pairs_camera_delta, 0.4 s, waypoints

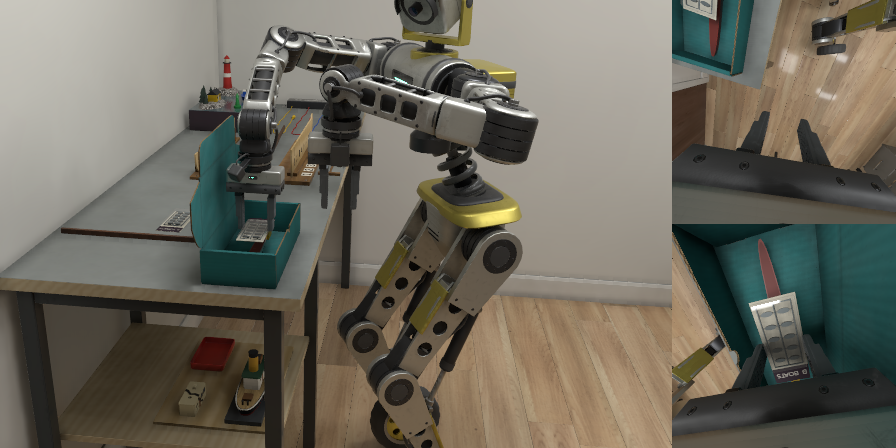R -165 -1 1521, -3 93 36, -99 -7 9, 51. L 5 -40 1312, -3 93 36, 100 4 -2, 40. Base. Camera 1405, 3 -93 -36

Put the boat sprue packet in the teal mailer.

R: position x=+0 y=+34 z=+13 rotation rx=-0.1 ry=-0.1 rz=+0.1 grip=-2 | L: position x=+0 y=+0 z=+0 | base forward=+0 left=+0 turn_left=+0.0
